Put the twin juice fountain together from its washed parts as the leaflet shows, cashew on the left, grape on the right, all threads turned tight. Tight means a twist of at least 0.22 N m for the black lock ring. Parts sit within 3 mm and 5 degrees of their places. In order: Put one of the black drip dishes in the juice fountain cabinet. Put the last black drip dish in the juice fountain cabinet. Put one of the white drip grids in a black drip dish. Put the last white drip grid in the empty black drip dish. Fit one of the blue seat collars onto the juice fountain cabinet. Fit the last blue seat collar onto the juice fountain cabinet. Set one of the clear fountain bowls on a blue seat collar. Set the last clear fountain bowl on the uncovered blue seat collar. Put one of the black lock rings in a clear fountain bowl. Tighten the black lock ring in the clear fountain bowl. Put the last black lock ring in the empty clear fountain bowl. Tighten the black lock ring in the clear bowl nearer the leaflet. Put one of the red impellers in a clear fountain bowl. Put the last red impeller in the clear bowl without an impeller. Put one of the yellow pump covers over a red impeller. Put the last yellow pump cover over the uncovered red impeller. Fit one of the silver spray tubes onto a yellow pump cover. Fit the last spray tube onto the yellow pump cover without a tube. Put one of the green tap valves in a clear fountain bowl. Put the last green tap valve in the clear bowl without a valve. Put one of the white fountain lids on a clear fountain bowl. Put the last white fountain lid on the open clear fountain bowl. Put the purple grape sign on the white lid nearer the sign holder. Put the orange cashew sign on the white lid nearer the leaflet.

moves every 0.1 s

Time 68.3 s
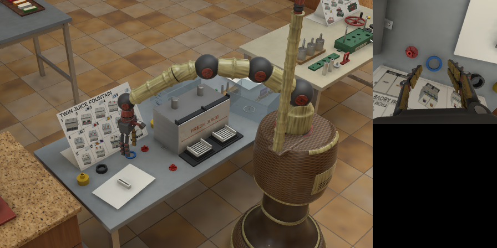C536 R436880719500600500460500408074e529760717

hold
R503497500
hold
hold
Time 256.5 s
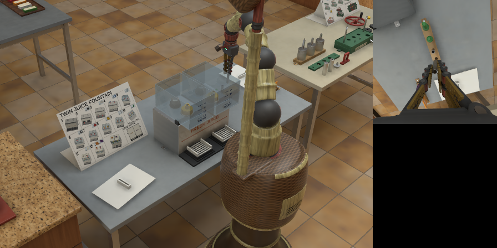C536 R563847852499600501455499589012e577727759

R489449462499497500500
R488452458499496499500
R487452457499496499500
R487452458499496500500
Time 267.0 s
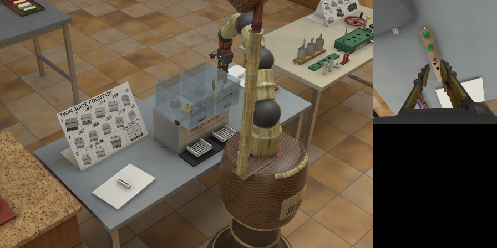C536 R556859848500600499455500589030e573732762

R500507498501501500500
R500516497
R500525497
R499527498
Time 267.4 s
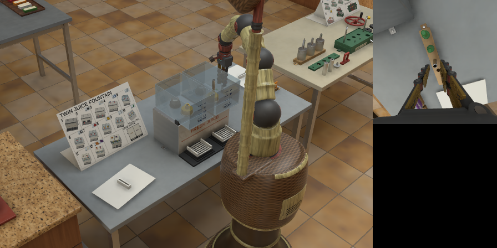C536 R556866848500600500456500590030e573736763

R499523498
R500514499
R500506499
R500501498501500500500
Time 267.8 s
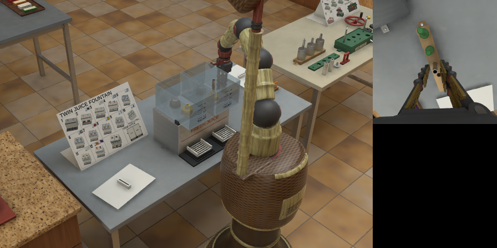C536 R556874848500600500456500590030e572740766

hold
R500497499501500500477
hold
R500498499500500500500
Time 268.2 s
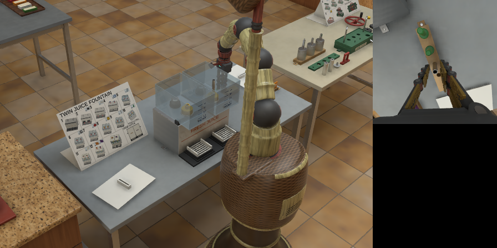C536 R556874848500600501456499590030e572740765

hold
hold
hold
hold
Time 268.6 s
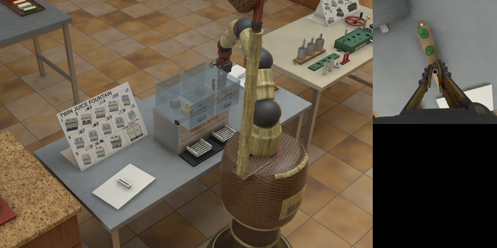C536 R556874848500600501456499590012e572740765

hold
hold
hold
R500487499
R500474498
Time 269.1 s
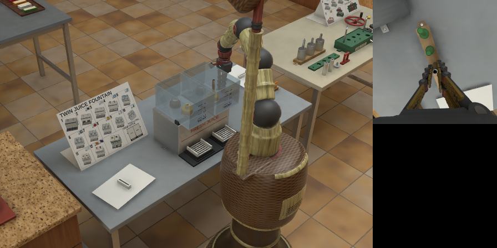C536 R556873848500600501456499590011e572739765

R500457498
R499446497
R497437492500499500500
R493437484499497500500
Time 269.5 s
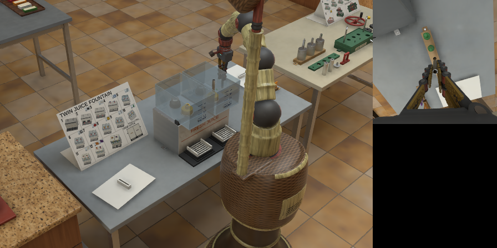C536 R556852847500600502456498590011e573727757

R489439476499496500500
R486442470499495500500
R485443467499495500500
R484444466499495500500
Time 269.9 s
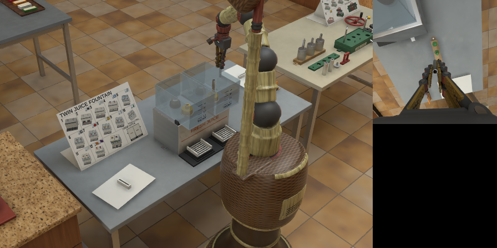C536 R550827835499600502450498586011e573711742

R484444466499494500500
R484444465498494499500
R484445464498494500500
R483447463499494500500
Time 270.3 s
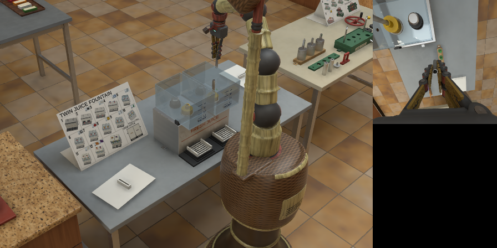C536 R544804821500600501442499582011e573699725

R481451459499493500500
R479456454498493500500
R477463449498492500500
R475469446499491500500
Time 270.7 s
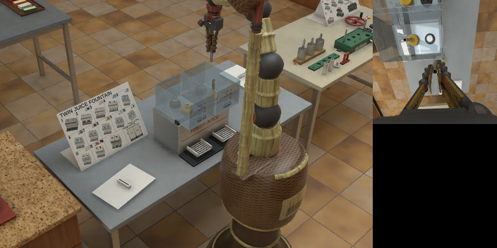C536 R535786803500600501434499575011e575690708

R473478444499490500500
R472485442499490500500
R472490440498490500500
R473492440498490500500
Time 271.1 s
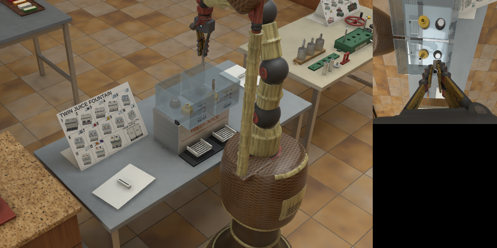C536 R523779778500600501424499565011e578686691

R473494440498490500500
R473495441499490501500
R473500441499490501500
R475508444498491501500
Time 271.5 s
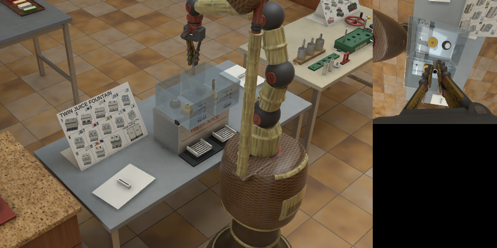C536 R511778753500600502415499553011e583684680

R482528459498493501500
R490546477498496501500
R496552491
R500547497
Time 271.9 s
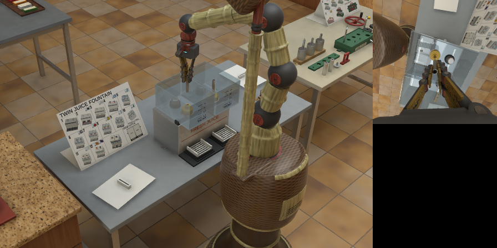C536 R505794741500600500412500547011e581686681

R502535499
R502523499
R502510499
hold
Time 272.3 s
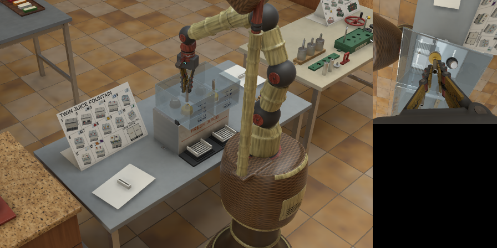C536 R506806741500600500412500547011e578687683

R501499500
hold
hold
R502498500500499500500
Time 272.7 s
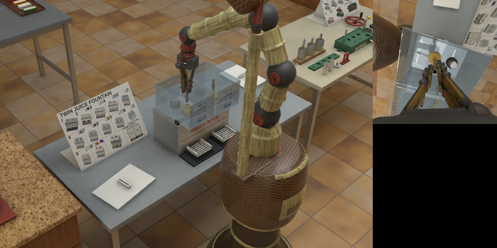C536 R505806741500600500412500547011e578687683

hold
hold
hold
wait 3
R502499501
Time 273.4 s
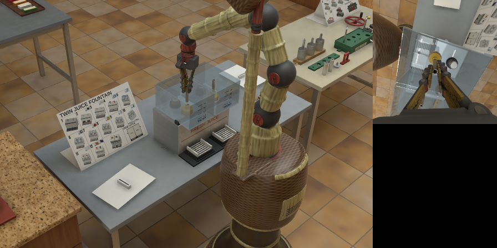C536 R506806741500600500411500546011e578687683

hold
hold
R502498500
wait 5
R502500500
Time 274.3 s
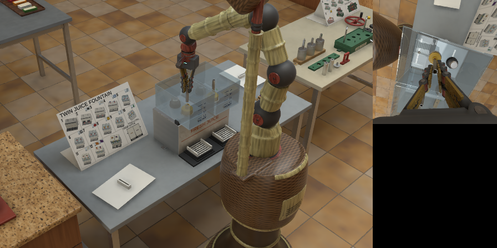C536 R506806741500600500411500546011e578687683

R502502500
R502503500
R501503500
R501504500
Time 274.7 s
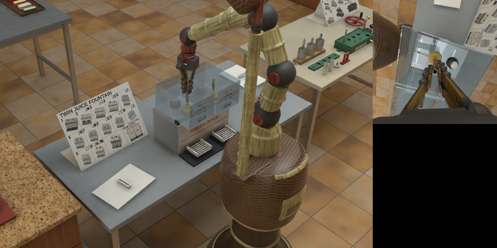C536 R506808741500600500411500546011e577687684

R501504500
R502504500
R502503500
R502503500
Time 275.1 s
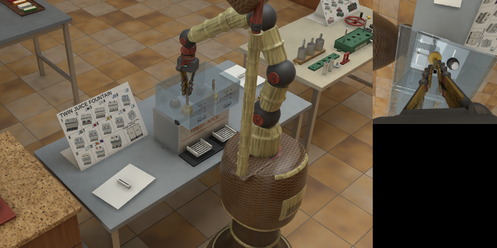C536 R506810741500600500411500546011e577688684

R501503500
R501504500
R501504500
R502503500
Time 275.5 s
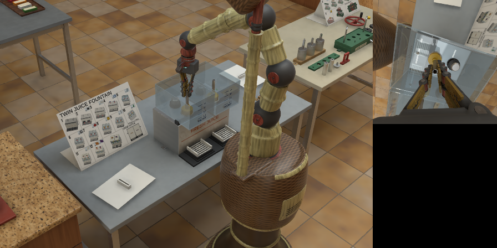C536 R506812741500600500411500546011e576688685

R502503500
R502503499
R501504499
R501503500
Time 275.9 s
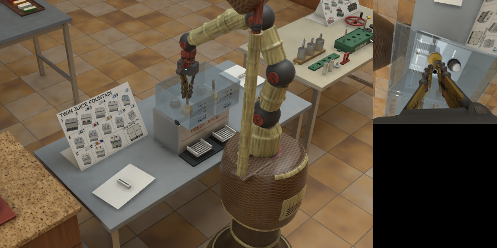C536 R506814741500600500411500546011e575689686

R502503500
R502502500
hold
hold
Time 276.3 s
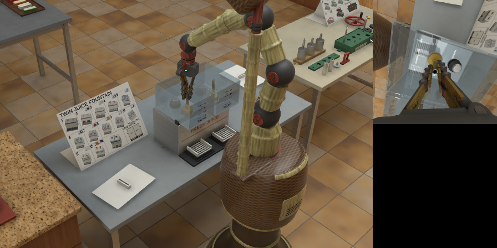C536 R506816741500600500411500546011e574689686

R501499500500500499511
hold
hold
hold
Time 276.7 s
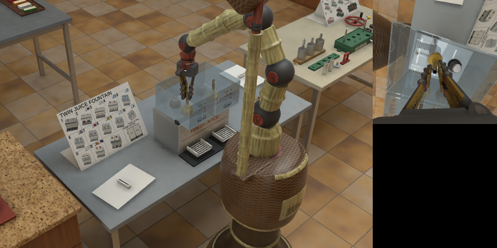C536 R506816741501600500411501546020e574689687

hold
hold
hold
hold
R502488500
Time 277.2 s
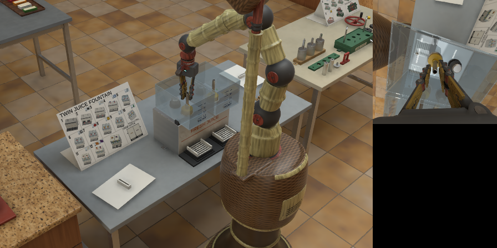C536 R506816741501600499411501546022e574689687

R502475500
R502459500
R503449503500501501507
R510453519500503500500
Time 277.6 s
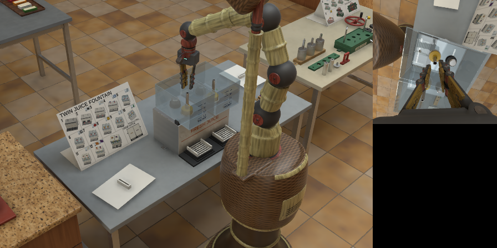C536 R507798743499600500412499547022e580686682

R518465538500505500500
R522481553499507500500
R525492559500508499500
R527499560501508499500
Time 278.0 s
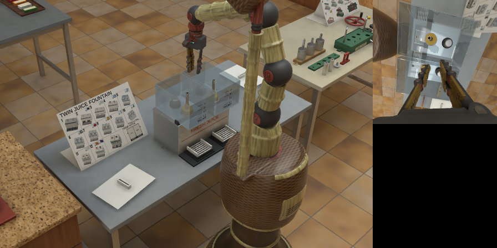C536 R515791765500600499417500556029e578686687

R528501559501507499500
R528501559501507500500
R527502559501508500500
R527504559501508499500
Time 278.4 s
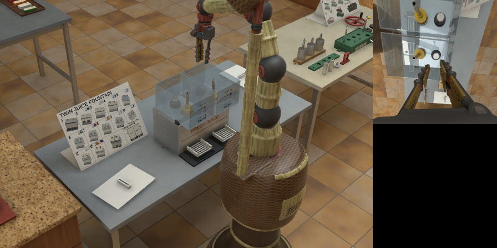C536 R526792790499600499424500565029e574689701

R527508559501508499500
R526516557502507499500
R524525553502507500500
R522534548501507500500
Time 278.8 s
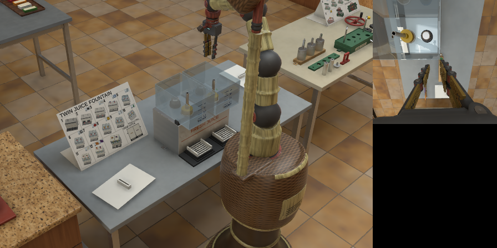C536 R536800814499600499431500573029e572695719

R520542543501506500500
R517550536502505499500
R514554530502504499500
R513556526502503500500
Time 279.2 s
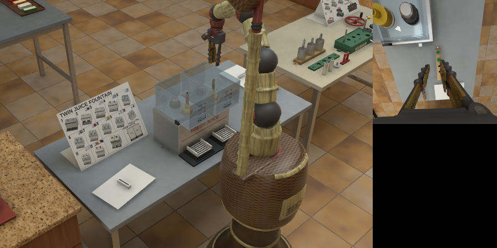C536 R543822829500600499437500577029e571706736

R512557525502503500500
R511558523501503500500
R509558520501503500500
R507554514
